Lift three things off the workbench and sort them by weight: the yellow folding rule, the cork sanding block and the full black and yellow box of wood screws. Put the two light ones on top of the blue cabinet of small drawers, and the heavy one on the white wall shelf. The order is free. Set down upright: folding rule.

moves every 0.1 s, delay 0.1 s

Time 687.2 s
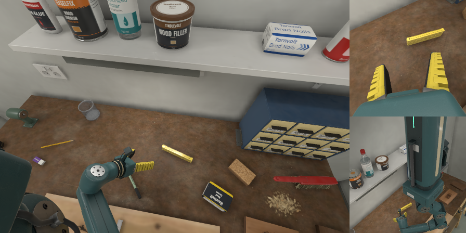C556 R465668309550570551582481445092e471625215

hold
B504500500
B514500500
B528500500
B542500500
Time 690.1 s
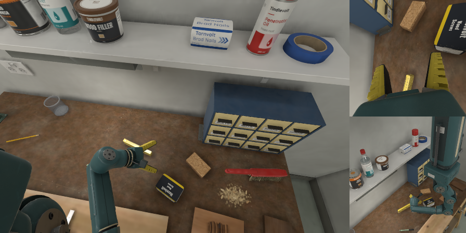C558 R481672306564571528499538407092e462634218

R514500502516530506500
R514500502517530505500
R514500501517530504500
R514499501517530504500
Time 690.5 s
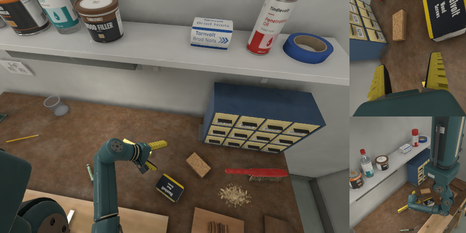C558 R488672307568572516455557431092e457636224

R514499502517530503500
R515500502517530502500
R515500502517530501500
R514500501517530501500
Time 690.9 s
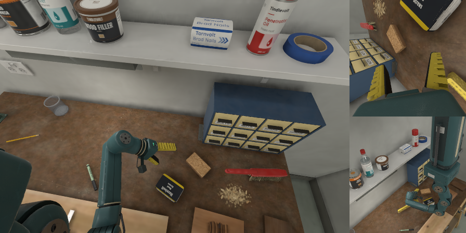C558 R494672307569572503430567476092e454637231

R514500502517530500500
R514500502517530499500
R514499502517530498500
R513499501517530497500
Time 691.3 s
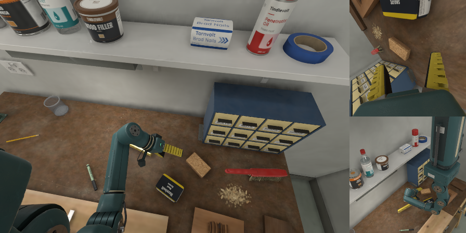C558 R501672308567573490431567527092e453637240

R513500502517530497500
R513500501516531496500
R513499502516531495500
R512500502516530494500
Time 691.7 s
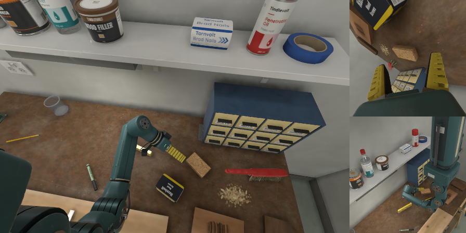C558 R507672309564574477459558570092e454637249

R512500501516530494500
R512500501516530493500
R511501501515530492500
R511501501514530492500
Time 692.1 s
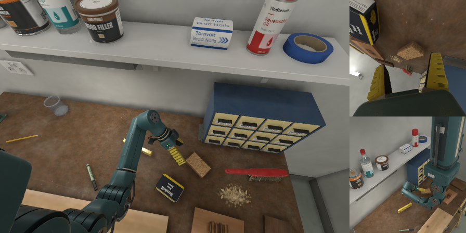C558 R512672309558574467503539592092e456635257

R511501501514531491500
R511502501514531491500
R513504500513530490500
R519508499512528490500
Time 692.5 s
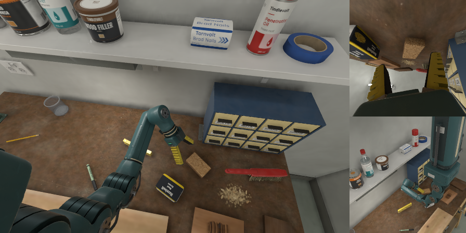C558 R517673310550575457550516585092e460633266

R522513497510524491500
R519517495506514495500
R513519494502504498500
R507513495
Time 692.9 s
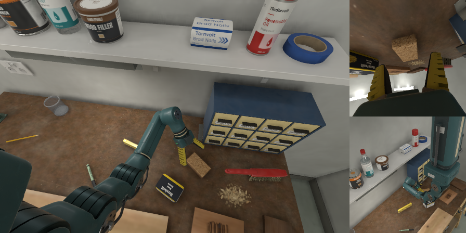C558 R526680308544575451574501568092e465630271

hold
hold
hold
hold
hold
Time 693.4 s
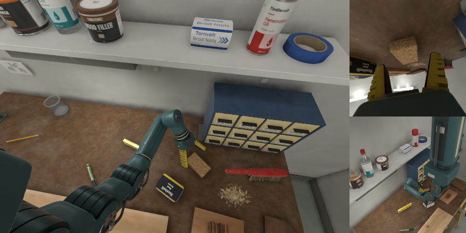C558 R527682307545575452573500568092e465630271

R500502500
R500504500
R500505499
R501505499
R501506499
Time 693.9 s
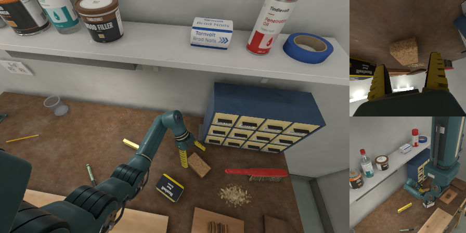C558 R527683307545575452573500568092e465630271

R501506500
R500505500
R500505500
R500506499
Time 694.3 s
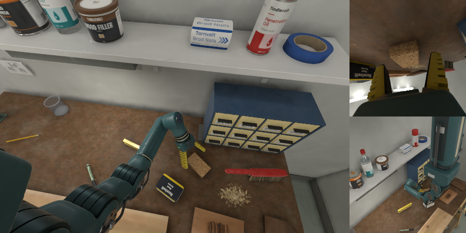C558 R527686307545575452573500568092e466630271

R501505499
R501505500501499500500
R501505500
R500506499
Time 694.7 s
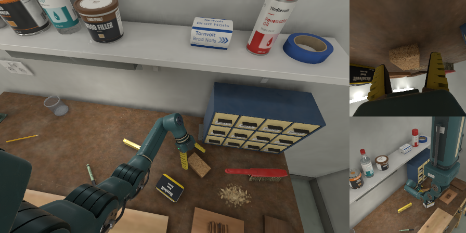C558 R528688307545575452573500569092e466630271

R501506500
R500505500500500500460
R500503499500500500460
R500502500500500500460
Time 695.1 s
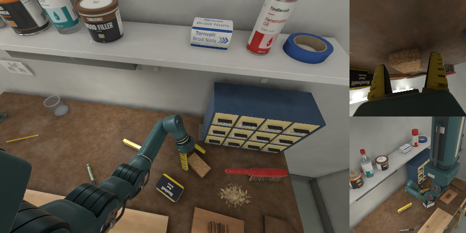C558 R528691306545575453573500569091e466630271

R500501500500500500460
R500500501500500500460
R500500500500500500490
R500499500500500500490
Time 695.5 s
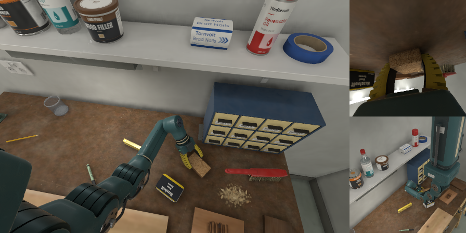C558 R528691306545575452573500569060e466630272

R500499500500500500490
hold
hold
R500486500
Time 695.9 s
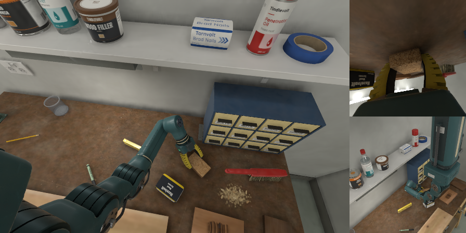C558 R528691306545575452573500569060e466630272

R500471500500499500500
R499461499500496500500
R498458498499492500500
R498466498499487500500
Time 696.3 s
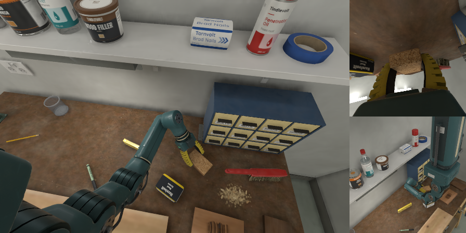C558 R527677306548576456569499572060e465631268

R499476498499484500500
R499481498499482500500
R499482499500482500500
R499484499500482499500
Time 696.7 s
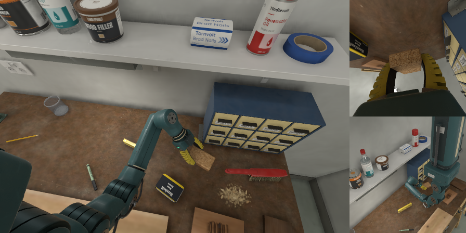C558 R527667306557576469549500587060e461634260

R499484499500482499500
R498482499499483500500
R498481499500483500500
R498481499500482500500
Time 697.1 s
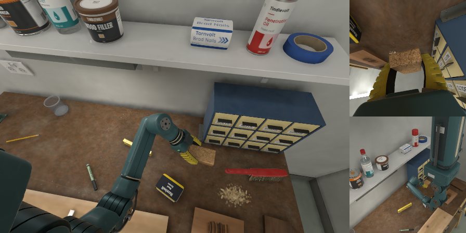C558 R526659305563576485523500597060e458635251

R498481498500482500500
R499480499500483499500
R498481498500483499500
R498481499500482500500
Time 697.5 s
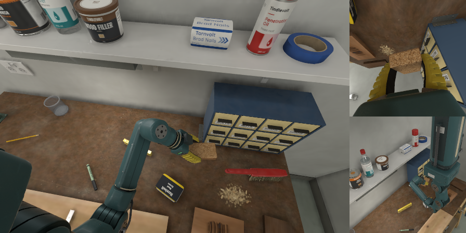C558 R525650305565576503496500600060e456636244

R498481499500482500500
R498480499500482500500e497501491
R497480498500482500500e498500493
R497480499500483500500e498499495
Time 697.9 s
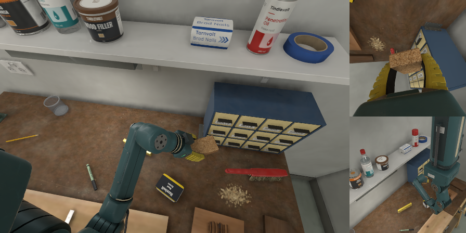C558 R524641304562576521468500595060e454635238

R497481499500483500500e499497497
R498481499500482500500e500497499
R498481498500482500500e502497502
R497480498500483500500e503497505
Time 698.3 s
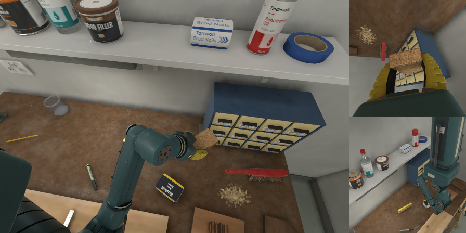C558 R523633303554576537443500582060e453634237

R497480499500483500500e506497509
R497480499500482500500
R497480498500482500500
R497481498500482501500
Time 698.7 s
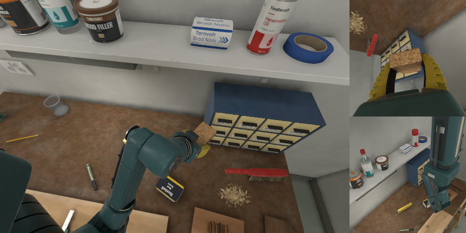C558 R521624302542575551423500564060e455633240

R498481499500482501500
R498480499500482500500
R497480498500482500500
R497481498500483500500
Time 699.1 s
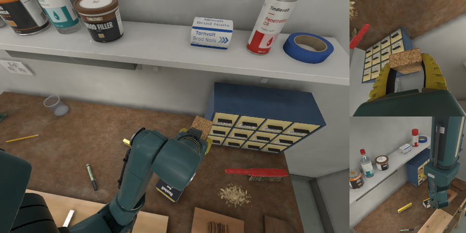C558 R520615302526575560408500540060e462630245

R497482498500484500500
R497485498500486500500
R498488499500490500500
R499493500
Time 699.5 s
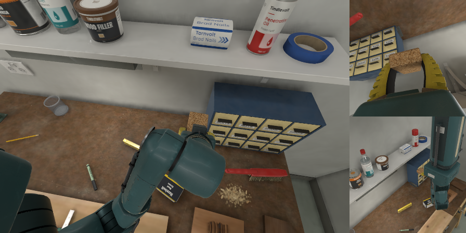C558 R519608301511576564402500518060e465621246

R500498500501499500500
hold
hold
hold
B505500500
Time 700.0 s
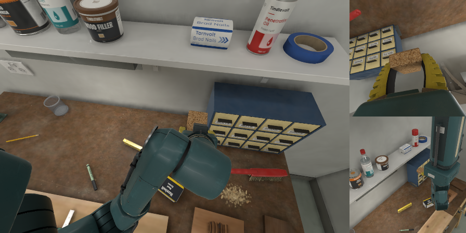C558 R519607301510575565401499515060e465618245

B514500500
B525500500
B534500500
B543500500
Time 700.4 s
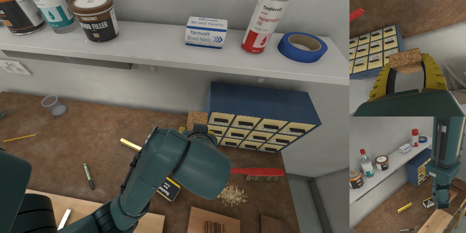C556 R518602303510575565401499515060e464614247

B550500500
B557500500
B561500500
B564500500
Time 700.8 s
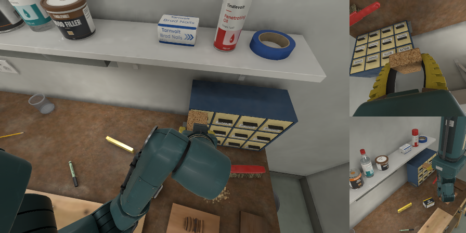C556 R520602302509575565401499514060e467614246

B566500500
B566500500
B565500500
B561500500
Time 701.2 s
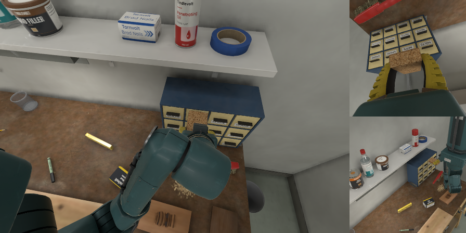C556 R518599302510575565401499516060e464611246

B557500500
B551500500
B543500500
B534500500
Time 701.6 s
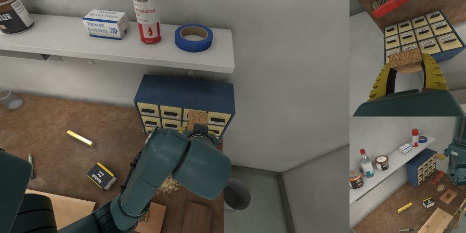C557 R515603302510575565401499516060e461615247

B526500500
B516500500
B506500500
hold
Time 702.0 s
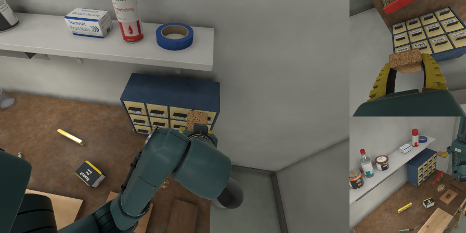C556 R517602304510575565401499515060e463614249

hold
hold
hold
R502501514
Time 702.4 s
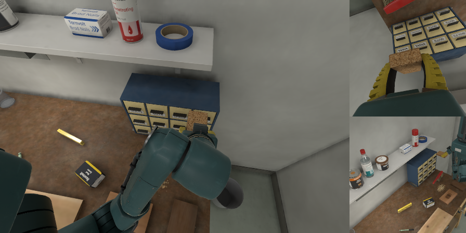C556 R517602304510575565401499516060e463614249

R505502530
R508502542
R509503548
R509503552
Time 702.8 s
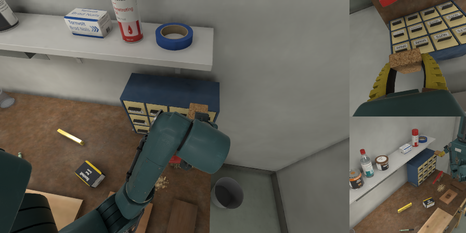C556 R519603316509576565401499515060e466613254

R508504553
R508504552
R508505549501501499500
R507508539
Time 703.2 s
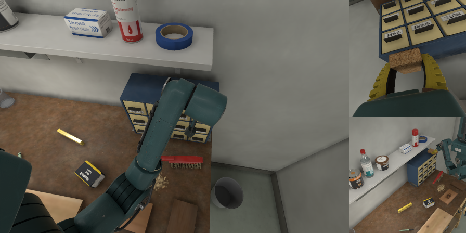C556 R522605339509576564401499515060e471609266

R505510527
R502507513
hold
hold
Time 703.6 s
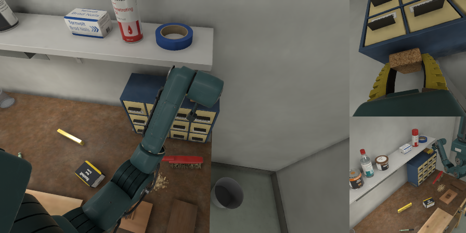C556 R525609351510576565401499516060e473608272

hold
hold
R500503500
R500505500
R500506500
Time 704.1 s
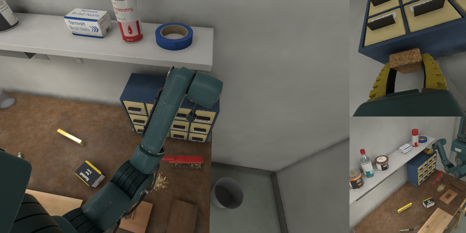C556 R524609351510575565401500516060e473608272

R500505500500500499500
R500505500
R500505501
R501506500
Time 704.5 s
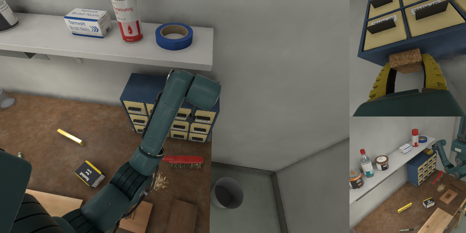C556 R524611351511575565401500516060e472609271

R500500500
hold
hold
hold
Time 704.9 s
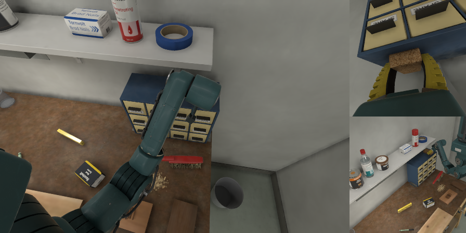C556 R524611351511575565401500516060e472609271

hold
hold
R500500500500500500523
hold
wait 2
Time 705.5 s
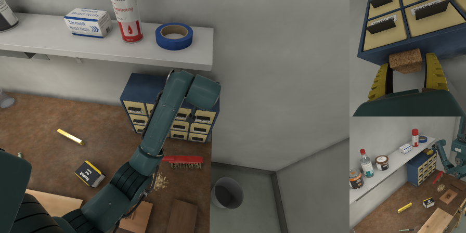C556 R524612351511575565401500516083e472609271

R500498498
R498492487
R496487475500499500500
R494486463500497500500
